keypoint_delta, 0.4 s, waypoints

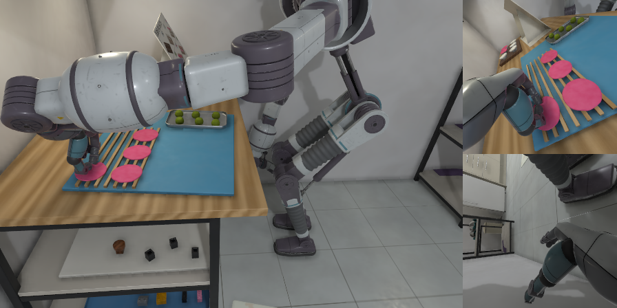R 403 1074 1569, 83 -1 56, 44 62 -65, 119, tips 21 -14 152, 30 130 154, 6 130 155. L -347 468 646, -1 100 0, 0 0 -100, 0, tips 24 -45 133, 28 -64 136, 9 -55 87. Base. Camera 1306, 2 54 84, 100 -3 0

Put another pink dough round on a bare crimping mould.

R500500500500500500500500500t500500500i500500500m500500500 L499459486502500497501500506t500498500i501503498m500500496 B500500500
